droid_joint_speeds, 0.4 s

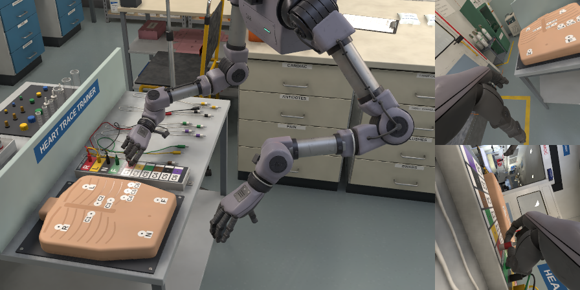R joints -2 2 87 70 -46 -117, 502 -130 48, 69 15 -71, 20 90 38, 0, tips 8 39 106, 22 55 110, 5 46 62, -12 43 56, -28 40 51. L joints -34 37 124 15 -50 26, 331 384 141, 0 0 -100, -100 0 0, 96, tips 15 12 123, 26 -105 124, 5 -106 125, -16 -106 122, -40 -102 103. Torso joints 616. Base. Camera 736 1254 1044, -32 -77 -56, -92 39 -1

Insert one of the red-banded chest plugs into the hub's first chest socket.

[0.01, -0.02, 0.04, -0.06, -0.02, 0.07, 1.00, -0.003, -0.014, 0.014, 0.002, 0.012, 0.015, 0.000, 0.000, 0.000, 0.000, 0.000, 0.000, -0.001, 0.002, -0.003, 0.01, 0.00, 0.00, 0.00, 0.00, 0.00, 0.00, 0.000, 0.000, 0.000, 0.000, 0.000, 0.000, 0.000, 0.000, 0.000, 0.000, 0.000, 0.000, 0.000, 0.000, 0.000, 0.000, 0.000, 0.000, 0.000]
